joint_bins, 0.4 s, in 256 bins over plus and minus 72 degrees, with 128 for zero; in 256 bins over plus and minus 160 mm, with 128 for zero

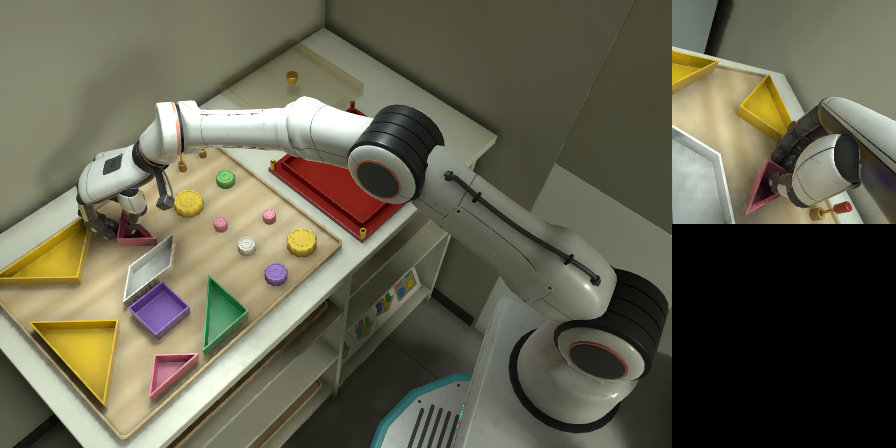R joints 8 62 56 31 37 -72, 892 -11 35, 6 2 -100, 90 43 6, 13, tips 21 49 177, 34 84 178, 9 83 178, -14 57 94, -31 56 85. Torso joints 530. Base. Camera 277 496 1044, 19 -55 -81, -92 -38 4

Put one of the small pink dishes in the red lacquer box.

128 128 128 128 128 128 11 128 131 128 128 124 128 128 125 128 128 128 128 128 128 128 128 128 128 128
